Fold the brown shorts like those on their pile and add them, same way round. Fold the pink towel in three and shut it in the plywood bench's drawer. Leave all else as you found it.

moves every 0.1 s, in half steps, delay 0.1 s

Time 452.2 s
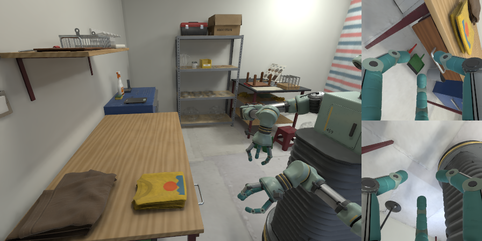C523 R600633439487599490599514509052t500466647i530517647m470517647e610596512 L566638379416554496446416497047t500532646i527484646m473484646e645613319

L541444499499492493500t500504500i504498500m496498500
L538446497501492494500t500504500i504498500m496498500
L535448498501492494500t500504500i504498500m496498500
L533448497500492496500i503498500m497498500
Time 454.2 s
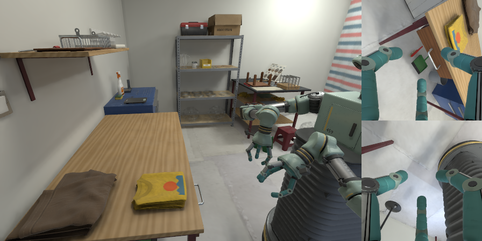C523 R600633440487599490599514509052t500466647i530517647m470517647e610596512 L581616378422561487440421490069t500543646i537479646m463479646e638603320

hold
hold
hold
hold
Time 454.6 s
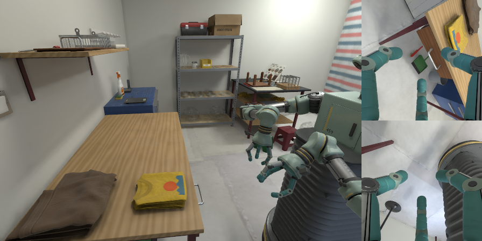C523 R600633440487599490599514509052t500466647i530517647m470517647e610596512 L581616378422561487440421490069t500543646i537479646m463479646e638603320

done
